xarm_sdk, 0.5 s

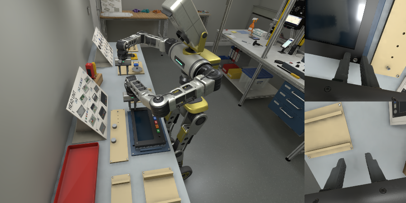R 380 -290 1032, 0 0 -100, 98 -19 0, 40. L 393 -31 919, 0 0 -100, 98 -19 0, 21. Base. Camera 596 741 1645, -31 -70 -64, -93 37 5
right.set_servo_cartesian([379.7, -289.8, 1031.6, -179.8, 0.1, 78.8])
right.set_gripper_position(308)
left.set_servo_cartesian([392.6, -30.6, 919.1, -180.0, 0.0, 79.1])
left.set_gripper_position(162)
base.move(0.0, 0.0, 0.0)

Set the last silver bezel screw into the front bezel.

right.set_servo_cartesian([379.7, -289.8, 1031.7, -179.8, 0.1, 78.8])
left.set_servo_cartesian([442.8, -57.6, 936.1, -180.0, 0.0, 79.0])
